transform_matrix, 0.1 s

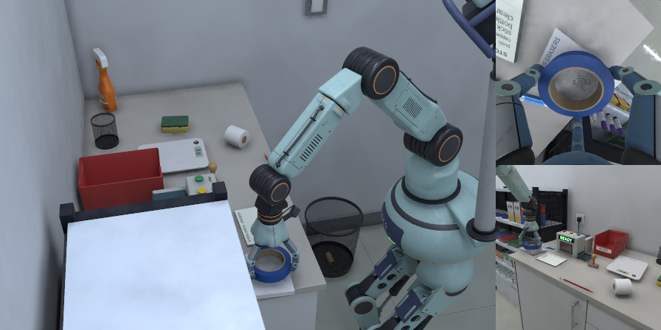R 482 193 946, 0 0 -100, -3 100 0, 106, tips 0 -64 147, 51 28 147, -53 29 147. Camera 744 1243 2048, -16 -79 -59, -98 21 -2
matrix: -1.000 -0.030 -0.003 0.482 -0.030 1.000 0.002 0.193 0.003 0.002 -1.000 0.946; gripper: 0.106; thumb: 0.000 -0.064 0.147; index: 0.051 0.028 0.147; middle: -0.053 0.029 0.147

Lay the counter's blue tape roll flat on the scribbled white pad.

matrix: -1.000 -0.030 -0.004 0.481 -0.030 1.000 0.002 0.192 0.003 0.002 -1.000 0.932; gripper: 0.091; thumb: 0.000 -0.051 0.148; index: 0.031 0.018 0.145; middle: -0.033 0.017 0.146
